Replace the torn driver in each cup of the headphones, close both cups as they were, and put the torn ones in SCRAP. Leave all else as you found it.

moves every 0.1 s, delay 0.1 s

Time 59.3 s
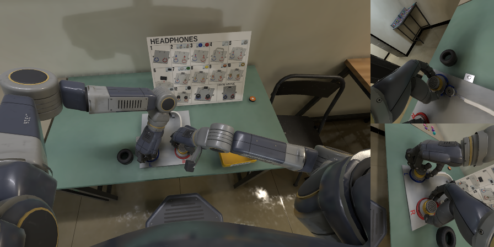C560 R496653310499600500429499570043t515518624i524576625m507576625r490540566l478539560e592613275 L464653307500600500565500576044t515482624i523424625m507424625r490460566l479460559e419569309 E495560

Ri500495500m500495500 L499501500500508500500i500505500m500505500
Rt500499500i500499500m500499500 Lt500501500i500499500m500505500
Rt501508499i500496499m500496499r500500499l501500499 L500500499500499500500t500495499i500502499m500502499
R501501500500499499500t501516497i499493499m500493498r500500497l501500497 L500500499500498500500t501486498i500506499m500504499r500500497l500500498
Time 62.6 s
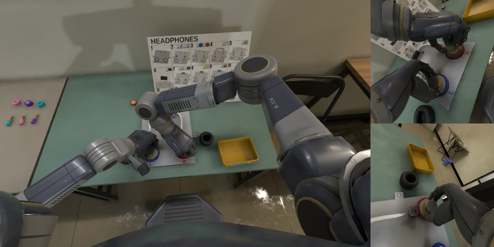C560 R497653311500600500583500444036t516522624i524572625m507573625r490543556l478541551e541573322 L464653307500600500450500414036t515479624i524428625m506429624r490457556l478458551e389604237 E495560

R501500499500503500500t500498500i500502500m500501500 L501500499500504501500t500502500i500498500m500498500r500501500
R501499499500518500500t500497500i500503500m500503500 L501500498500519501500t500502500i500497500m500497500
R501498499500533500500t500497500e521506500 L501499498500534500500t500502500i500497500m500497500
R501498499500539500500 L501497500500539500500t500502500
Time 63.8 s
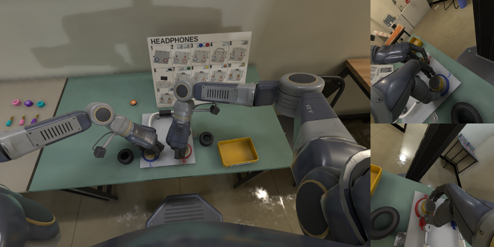C560 R497652310500600500457500410045t515516624i523577625m507577625r490539564l479539559e578583314 L464652307500600501406500535045t515483624i524423625m506423625r490460564l479461557e385579277 E495560

R502500499501556500500e547502474 L502499499500556500500r500500502l500500502
R501499499500552501500 L501499499500553501500
R500499498500545501500 L500499499500546501500e534491536
R500499498500540500500e520507480 L499500499500540500500
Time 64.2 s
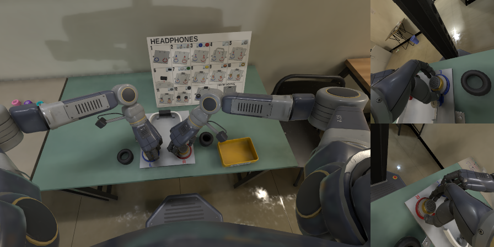C560 R497652310500600500406500467045t515516624i523577625m507577625r490540566l479539559e594582304 L464651307500600500461500592045t515483624i524423625m506423625r490459566l479461559e399576295 E495560

R499499498500539500500e515522474 L499501499500538500500
R499500499500539500500 L500501498500538500500e530488523
R500501499500539500500 L500500499500538500500
R500502500500542500500 L500501499500541500500e530489518
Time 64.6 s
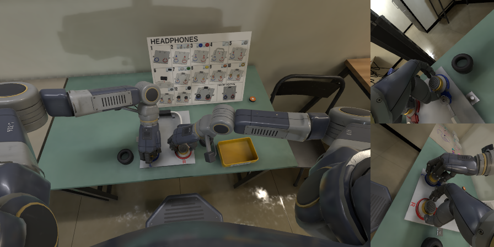C560 R497652310500600500403500524045t515516624i523577625m507577625r490540566l479539559e599595291 L464652307500600500518500598045t515483624i524423625m506423625r490459566l479461560e411572304 E495560

R500502500501546500500 L500503499501546500500
R500502501501540499500t500505500i500495500m500495500 L499502499501539500500t500495500i500505500m500505500
R500501500501522499500 L499501499500520500500
R500502500500507499500t500505500i500495500m500495500 L499501500500506500500i500505500m500505500
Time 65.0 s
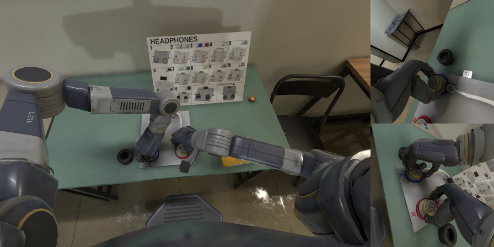C560 R496653310499600500433500574041t515518624i523574625m507574625r490540566l479539559e590614275 L464653307501600500570500572041t515481624i524425625m506426625r490459566l479461560e419569309 E495560

R500501500500500499500t500499500i501500500m500499500 L500501500500500500500t500501500i500499500m500502500
Rt501507499i500497499m500497499 Lt500494499i499503500m500503499r500500499l500500499
R500501499500498500500t501515497i499494499m499494498r500500497l500500497 L500500499500498500500t501486498i499506499m500506498r500500497l500500497
R500501499500489500500t501521495i499491498m499491497 L500500499500489500500t501483496i499509498m500508497l501500497e497500499
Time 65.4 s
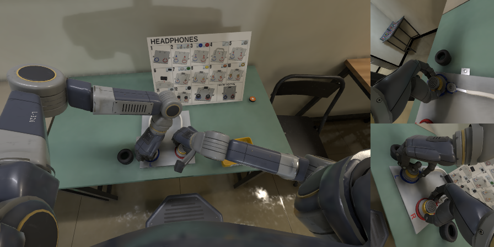C560 R496653310500600500434500575038t515520624i524572625m507572625r490540566l479539559e591614275 L464653307500600500570500571038t515480624i524427625m506428625r490459565l478461559e420569309 E495560

R500501498500470499500r500500497 L500500499500470500500r500500497
R500501499500457499500i499490498m500490497r500500497l501501498 L500500500500457500500t502483496i499509498m500509497r500500497l501499498e474508487
R500501500500457500500l501501498 L500500500500457500500t502482496l501499498
R500501499500461501500r500500497l501501498e504444545 L499500499500461500500i499510498m500510497r500500497l500500498
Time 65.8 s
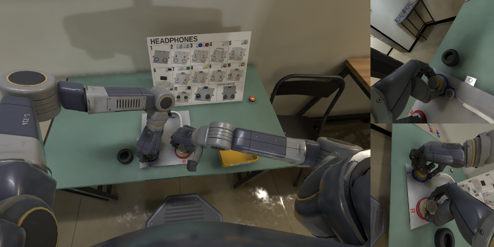C560 R496653310501600500407501537035t515521624i524572625m506572625r490540561l479540556e598595292 L464653307500600500531500595036t515478624i524427625m506428625r491459561l479460556e411572305 E495560

R501501499499462501500t501519496r500500497l500500498e494452539 L499500499500462500500t502481496l500500498
R501501500500462500500 L500500499500463500500r499500497l500500498
R500501500500463500500r500501498l500500498 L500500499500463500500l500499498e473506478
R500500500500460500500 L499500498500461500500r500499498l500499498
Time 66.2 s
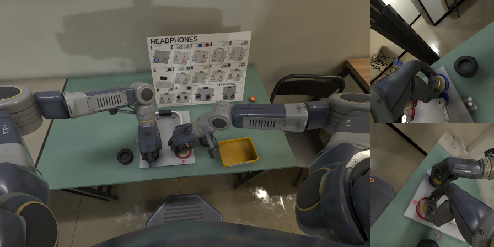C560 R497653310500600501402501482035t515521624i524572625m506572625r490540558l479540553e594580306 L464653307500600500475500597036t515479624i524428625m506428625r490460558l479460553e399575296 E495560

R500501499500453500500 L499500498500454500500e466506465
R500501498499446500500r499501499l500501499 L499500499501447500500
R500501499499443500500 L499500499501444500500r499499499l500499499e466503453
R500501498500445500500 L500500499500446500500
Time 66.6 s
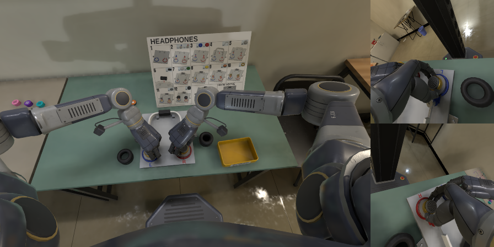C560 R497653310500600500438500421035t515521624i524572625m506572625r490541557l478541552e578581314 L464653307500600500417499555036t515478624i524428625m506428625r490459557l479459551e385577278 E495560

R500500498500450500500r500501499e450493519 L500500499500451500500e479494464
R500500499500454499500 L500501499500455500500
R501501499500458499500e457492511 L500501498500458500500e488498473
R501501499500461500500 L500501498500462500500e493513470
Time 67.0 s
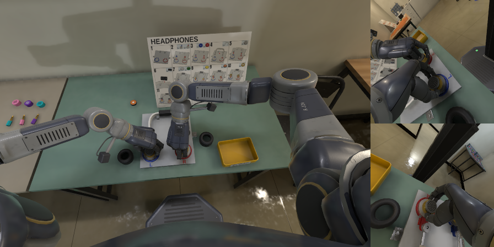C560 R497653310500600500507500400035t515521624i524572625m506571625r490542556l478542551e559578321 L464653307499600500401499486036t515478624i524428625m506428625r490458556l478458551e377575264 E495560

R501501499500463500500 L501501498500464500500e499530464
R501501499500462499500 L501501498500463500500
R500500499500460499500e468492501 L501501498500460501500t503480495i498510498r500499499
R501500498501460500500 L501501499500459501500
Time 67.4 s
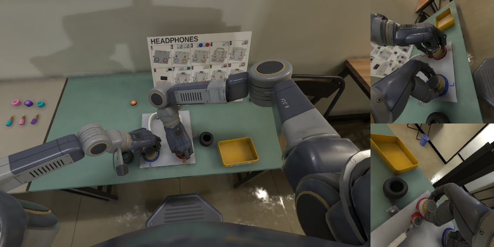C560 R497653310500600499560500420035t515521624i524572625m506572625r490542556l478542551e546575322 L464653307501600500424500435035t515478624i524428625m506428625r490458556l478458551e381593245 E495560

R501500499501473500500 L501499500500472501500
R501498499500489500500 L501497500500489501500
R501497500 L501497500500498501500
R501497500 L501497500
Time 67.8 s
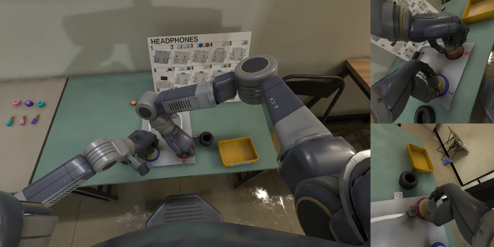C560 R497652310500600499582500443035t515521624i524572625m506572625r490542556l478542551e542573322 L464652307500600500449500414035t516479624i524428625m506429625r490457556l478458551e388604238 E495560

R501498499
hold
R501499499
hold
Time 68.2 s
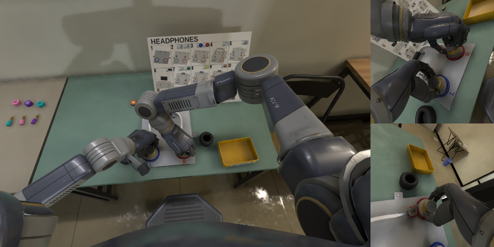C560 R497652310500600499582500443035t515521624i524572625m506572625r490542556l478542551e542573322 L464652307500600500449500414035t516479624i524428625m506429625r490457556l478458551e388604238 E495560

hold
Rt500520495i498490498m501491498r500501500
hold
hold
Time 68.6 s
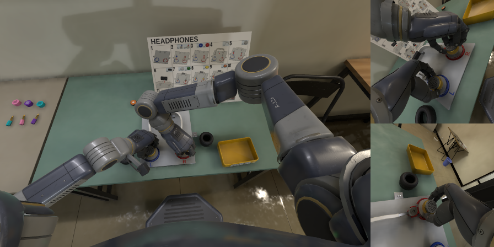C560 R497652310500600499582500443035t514521624i523572625m507572625r490543556l478542551e542573322 L464652307500600500449500414035t516479624i524428625m506429625r490457556l478458551e388604238 E495560

R502500499
Lt500480495i499510498m500509498
Rt503519496
hold
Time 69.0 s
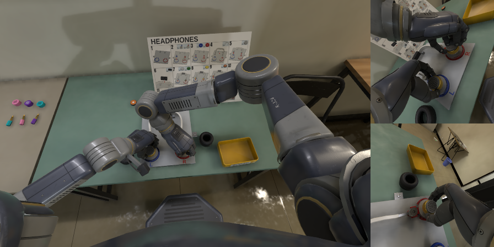C560 R497652310500600500582500443035t513521624i523572625m507572625r490543556l478542551e542573322 L464652307500600500449500414035t515478624i524428625m506429625r490457556l478458551e388604238 E495560

hold
R501492499e499492502 L501491499
R501485499 L499484500
R504486503500505500500 L491486505
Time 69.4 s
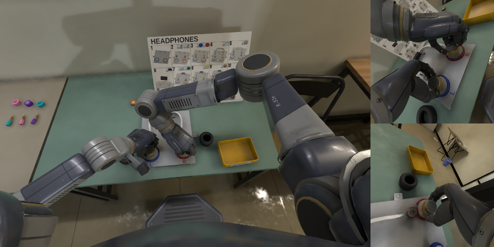C560 R497648310500600500582500443036t514521624i523571625m507572625r490543556l478542551e542570323 L464648307500600500449500414035t515478624i524428625m506429625r490457556l478458551e387603238 E495560

R509491508500512500500 L482492512
R515495516500521500500 L471498520
R521499522500529500500e532502500 L463501524
R525502527500535500500t503520495e536503498 L460502526e487478500
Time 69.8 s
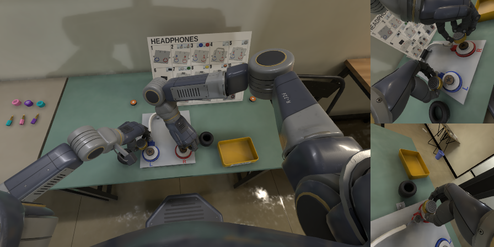C560 R503646317500600500562500421036t514521624i523571625m507572625r490543556l478542551e553570323 L452647315500600500449500414035t515478624i524428625m506429625r490457556l478458551e381595239 E495560

R526502528500537500500e539503495 L460503526
R527501528500538500500 L464508523
R526501528500538500500 L472513518
R526501528500538500500e533505490 L485520510
